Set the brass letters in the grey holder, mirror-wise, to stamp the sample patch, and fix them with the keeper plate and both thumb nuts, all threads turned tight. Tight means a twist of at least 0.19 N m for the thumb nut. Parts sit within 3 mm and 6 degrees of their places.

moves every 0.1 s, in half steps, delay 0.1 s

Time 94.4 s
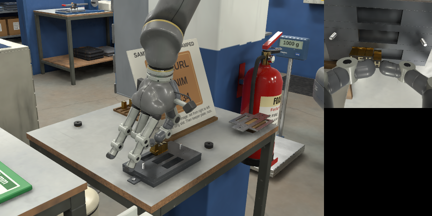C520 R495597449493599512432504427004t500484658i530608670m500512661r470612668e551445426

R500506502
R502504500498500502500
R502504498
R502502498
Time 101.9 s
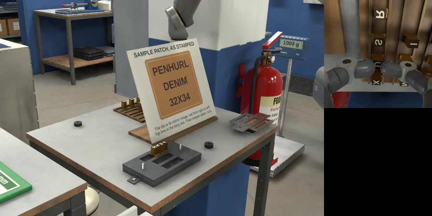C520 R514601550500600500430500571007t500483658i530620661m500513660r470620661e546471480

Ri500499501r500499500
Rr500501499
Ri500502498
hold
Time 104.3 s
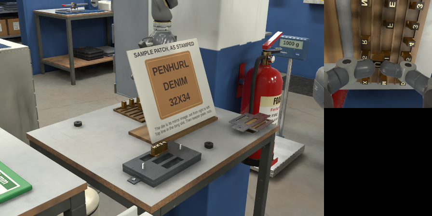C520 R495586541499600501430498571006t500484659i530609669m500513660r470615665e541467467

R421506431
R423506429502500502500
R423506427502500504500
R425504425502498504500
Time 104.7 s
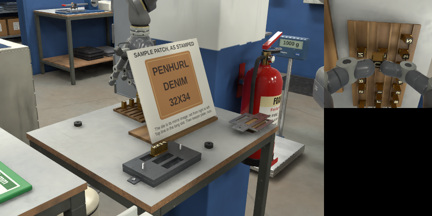C520 R477588525498600503429496571006t500484659i530608670m500513660r470615665e535469458

R429502422502498502500
R433502418502498502500
R435502416502498504500
R441500412
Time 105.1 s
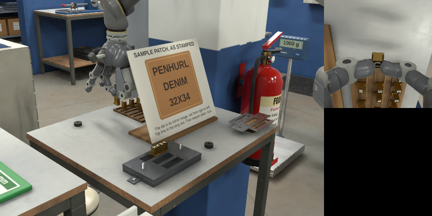C520 R461588508496600504428494570006t500484659i530608670m500513660r470615665e530471448

R451500408502500502500
R463500403502500502500
R478500399502498502500
R500498398502498504500
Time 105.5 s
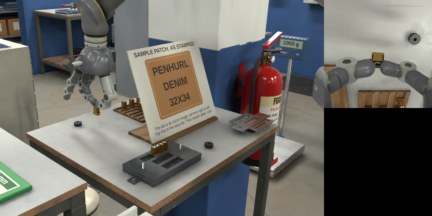C520 R451589487494600506428492569006t500484659i530608670m500513660r470615665e528471435

R524496399
R549494410e536452437
R567492422502498502500
R580490433
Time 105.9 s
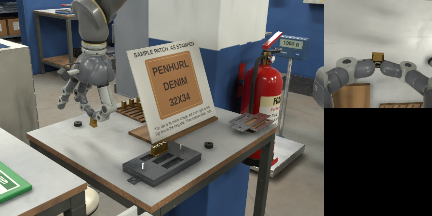C520 R458588466492599507428489569006t500484659i530608670m500513660r470615665e536460421

R588488441
R592490449500498500500
R592494453502498500500
R587504459502500500500
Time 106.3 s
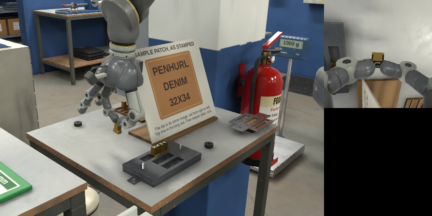C520 R478586453490599508427487567006t500484659i530608670m500513660r470615665e550447415

R575516465
R549534480
R528548493
R514546502500500498500
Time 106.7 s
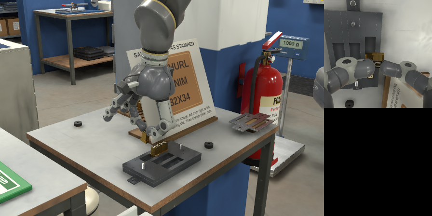C520 R492591446490599509428486567006t500484659i530608670m500513660r470615665e553445413

R506532504
R504516504
hold
R500500500
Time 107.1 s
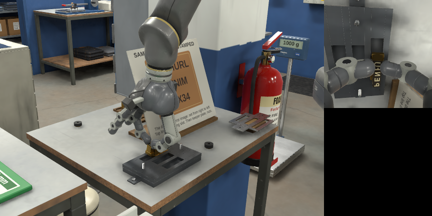C520 R493597447490599509427486567006t500484659i530608670m500513660r470615665e550447415

hold
hold
R500502502498500498500
R502504504496500494500
R502504504496500496500
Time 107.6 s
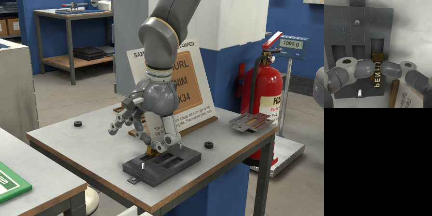C520 R493597447492599508427489568006t500484659i530608670m500513660r470615665e549448416

R502506500
hold
R502502498
R500502500496500496500
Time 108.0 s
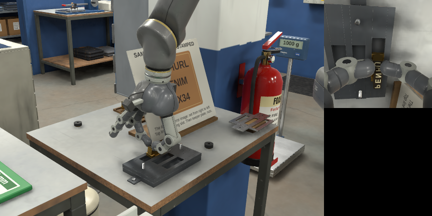C520 R494598447492599507427490568006t500484659i530608670m500513660r470615665e548448416

R500504504494500492500
R498508506492500490500
R496508506490500488500
R498504504492500492500
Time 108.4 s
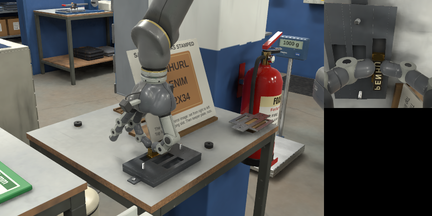C520 R493600448500600501427499568006t500484659i530608670m500513660r470615665e545451420

hold
hold
Ri500501499
Rt500502498m500497498
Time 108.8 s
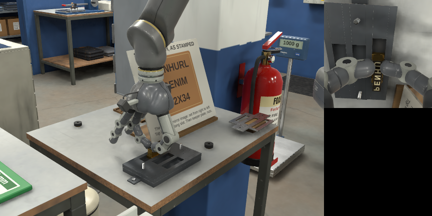C520 R493600448501600499427501568006t500484659i530608670m500513660r470615665e544451421

Rt500501499m500499499
Rt500499500i500500501m500501500
Rt500498500m500502500
Rt500496500m500504500
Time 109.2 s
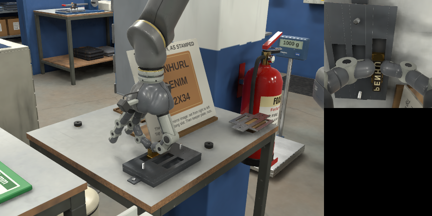C520 R493600448501600499427501568008t500483658i530610669m500514660r470615665e544451421

Rt500497500m500503500
Ri500500499
Ri500506495r500505496
Rt500501500i500512491r500507494
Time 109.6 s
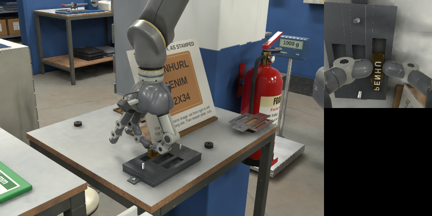C520 R493600448501600499427501568013t500480658i530609669m500517660r470616664e544451421

R500498500i500513490
R498494500i500509493r500505496
R492480496500498500500i500505495r500505496
R482466493500496500500i500503497
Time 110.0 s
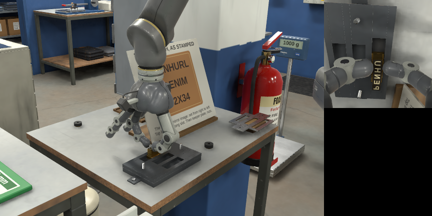C520 R493598448500600499426501567012t500481658i530623659m500517660r470622659e545450421

R460468503498488500500r500502498
R435480518498478502500r500502498
R415494533496470502500
R405502541494466502500r500503497
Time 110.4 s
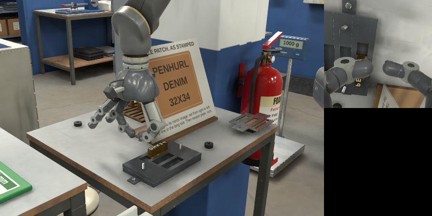C520 R479593451500600497417501555012t500481658i530624657m500517660r470622659e542453424

R408506553494466504500
R414508565496466504500
R431506579494464504500r500504496
R447502590494464504500
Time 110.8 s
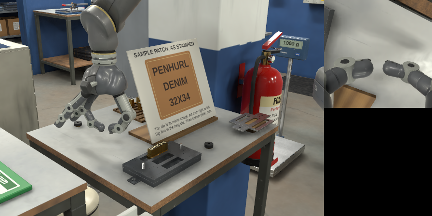C520 R461594465500600493405502530012t500481658i530624657m500517660r470622660e533465438

R468500601494466504500
R486500605494466502500
R506500606494466502500e501534572
R520500607494466502500e506528570
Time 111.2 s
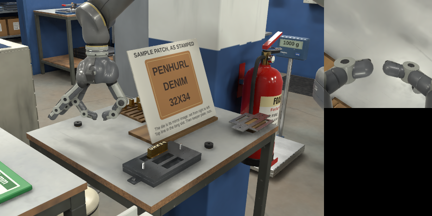C520 R457594488501599489400501503012t500481658i530624657m500517660r470622659e531474455

R534500603494466502500
R542498599494466500500
R551498592494466498500
R559494588494466500500
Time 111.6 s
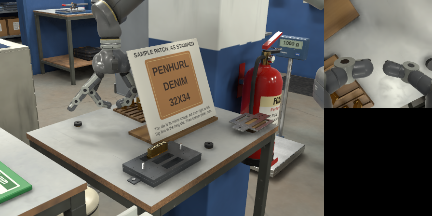C520 R467594510505599484403501476012t500481658i530624657m500517660r470622659e534479470

R567492584496466498500
R571488580496464498500
R571490572496466496500
R570492568496468496500
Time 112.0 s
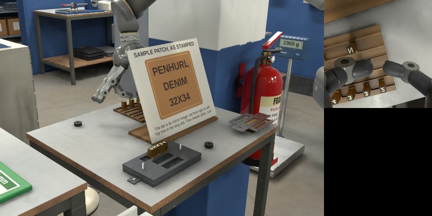C520 R482592527510598483413500450012t500481658i530624657m500517660r470622659e541479481

R568496560496470496500
R566500550496474496500
R557512534498478496500
R547524518500482498500
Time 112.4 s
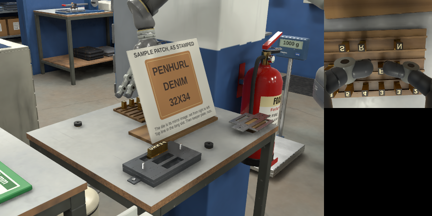C520 R497592538515597482425500433012t500481658i530624657m500517660r470622659e547479487

R532532503500490498500
R518530495
R508520494
hold
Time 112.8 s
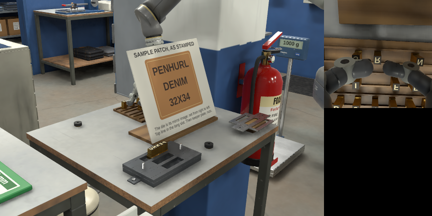C520 R502599538517597483429500430012t500481658i530624657m500517660r470622659e548480489

hold
R500506498
R500512498
R500512500
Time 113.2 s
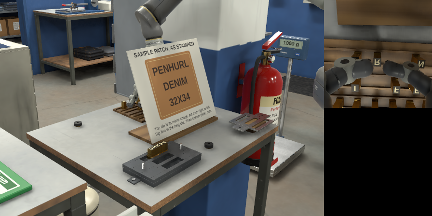C520 R502600538517597483428500430012t500481658i530624657m500517660r470622659e547480489

R500508500
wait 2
R500500500
hold
Rt500504500m500495500r500503497
Rt500505500
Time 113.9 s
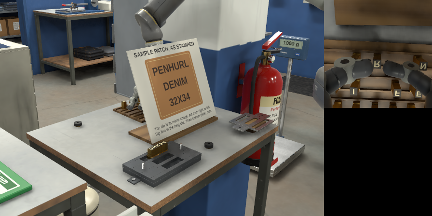C520 R502601538517597483428500430012t500481658i530624657m500517660r470622659e547481489

Rt500505500m500494500
Rt500505499m500494499r500503497
Rt500500499m500498499
Rt500501498i500496504m500496497r500501499
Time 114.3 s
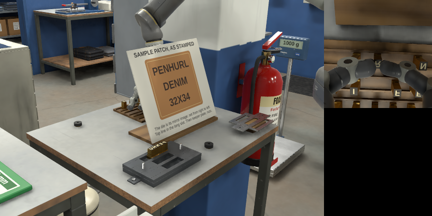C520 R502601538517597483428500430004t500485659i530624657m500512661r470621660e547481489

Ri500494505r500499501
Rt500503498i500493506m500496498r500498501
Ri500493505r500498501
Ri500493505r500498501
